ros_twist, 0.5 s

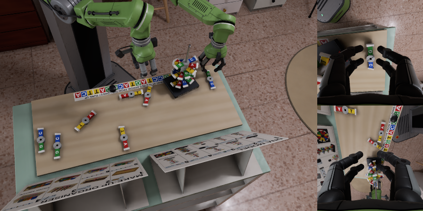R 484 -110 258, 6 5 -100, -93 37 -3, 32, tips 18 -24 146, 18 24 146, -18 24 147, -18 -24 147. L 585 221 66, 2 -3 -100, 62 78 -1, 32, tips 18 24 146, 18 -24 146, -18 -24 147, -18 24 147. Base. Camera 907 -552 1063, -30 40 -87, 73 69 6

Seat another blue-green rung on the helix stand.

right_twist: {linear: {x: -0.046, y: -0.217, z: -0.080}, angular: {x: 0.00, y: 0.00, z: -1.03}}
right_gripper: {position: 0.032}
right_thumb: {thumb_x: 0.000, thumb_y: 0.000, thumb_z: 0.000}
right_index: {index_x: 0.000, index_y: 0.000, index_z: 0.000}
right_middle: {middle_x: 0.000, middle_y: 0.000, middle_z: 0.000}
right_ring: {ring_x: 0.000, ring_y: 0.000, ring_z: 0.000}
left_twist: {linear: {x: 0.013, y: -0.009, z: -0.018}, angular: {x: -0.01, y: 0.01, z: 0.06}}
left_gripper: {position: 0.032}
left_thumb: {thumb_x: 0.000, thumb_y: 0.000, thumb_z: 0.000}
left_index: {index_x: 0.000, index_y: 0.000, index_z: 0.000}
left_middle: {middle_x: 0.000, middle_y: 0.000, middle_z: 0.000}
left_ring: {ring_x: 0.000, ring_y: 0.000, ring_z: 0.000}
cmd_vel: {linear: {x: 0.000, y: 0.000}, angular: {z: 0.000}}
